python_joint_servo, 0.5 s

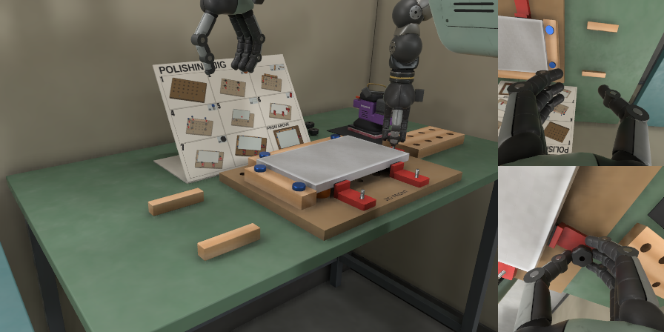R joints 95 35 -125 110 -59 -6 -154, 455 -188 74, 0 0 -100, 71 -71 0, 25, tips 0 -21 145, 23 15 146, 0 22 147, -23 14 146. L joints 139 67 -128 134 -84 18 72, 381 333 304, 0 0 -100, -19 98 0, 54, tips 0 37 145, 23 -35 146, 0 -35 146, -23 -35 146. Torso joints 871. Base. Camera -336 654 405, 83 -43 -36, -45 -89 0
right.servo_j([1.658, 0.609, -2.175, 1.912, -1.023, -0.110, -2.679])
right.gripper.move(0.025)
right.move_thumb(0.000, -0.021, 0.145)
right.move_index(0.023, 0.015, 0.146)
right.move_middle(0.000, 0.022, 0.147)
right.move_ring(-0.023, 0.014, 0.146)
left.servo_j([2.419, 1.178, -2.231, 2.335, -1.467, 0.307, 1.260])
left.gripper.move(0.054)
left.move_thumb(0.000, 0.037, 0.145)
left.move_index(0.023, -0.035, 0.146)
left.move_middle(0.000, -0.035, 0.146)
left.move_ring(-0.023, -0.035, 0.146)
torso.move(0.871)
base.move(0.000, 0.000, 0.000)

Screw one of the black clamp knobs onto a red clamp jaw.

right.servo_j([1.660, 0.611, -2.174, 1.916, -1.026, -0.110, -2.677])
right.gripper.move(0.010)
right.move_thumb(0.000, -0.013, 0.143)
right.move_middle(0.000, 0.011, 0.144)
left.move_index(0.023, -0.036, 0.146)
left.move_middle(0.000, -0.034, 0.146)
